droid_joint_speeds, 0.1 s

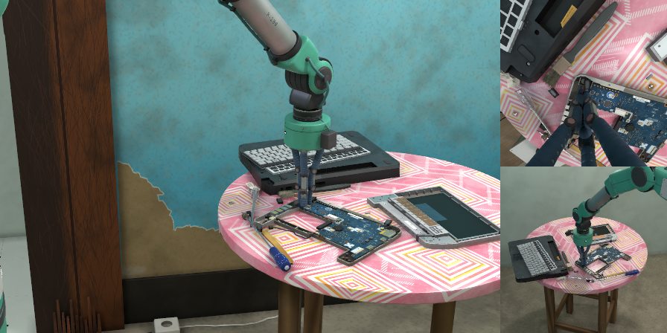R joints -30 51 26 59 0 44 114, 787 445 23, 0 0 -100, 99 11 0, 2. Torso joints 164. Camera 347 -1217 821, 17 91 -39, 98 -18 1

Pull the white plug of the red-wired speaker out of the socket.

[0.00, 0.00, 0.00, 0.00, 0.00, 0.00, 0.00, 1.00, 0.000]
